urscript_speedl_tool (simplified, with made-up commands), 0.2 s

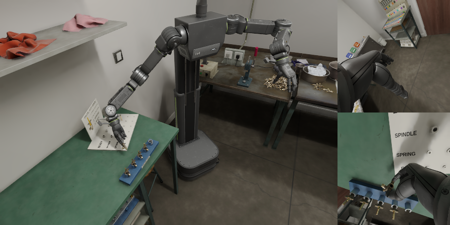R -320 805 717, 55 32 -77, -19 95 26, 17, tips 12 19 104, 13 60 106, 6 37 55, -9 35 48, -18 35 44. L 577 564 862, 0 100 0, -44 0 90, 81, tips 13 10 103, 18 -89 104, 3 -90 105, -11 -90 102, -24 -88 86. Base. Camera 880, -4 64 77, 100 6 0

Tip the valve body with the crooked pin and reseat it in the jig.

right: speedl(in_tool([0.000, 0.010, 0.004, -0.54, -0.12, -0.05]), a=5)
right: rq_move(250)
right: set_thumb([0.000, 0.000, 0.000])
right: set_index([0.000, 0.000, 0.000])
right: set_middle([0.000, 0.000, 0.000])
right: set_ring([0.000, 0.000, 0.000])
right: set_little([0.000, 0.000, 0.000])
left: speedl(in_tool([0.000, 0.000, 0.000, 0.00, 0.00, 0.00]), a=5)
left: rq_move(0)
left: set_thumb([0.000, 0.000, 0.000])
left: set_index([0.000, 0.000, 0.000])
left: set_middle([0.000, 0.000, 0.000])
left: set_ring([0.000, 0.000, 0.000])
left: set_little([0.000, 0.000, 0.000])
set_base([0.000, 0.000, 0.00])
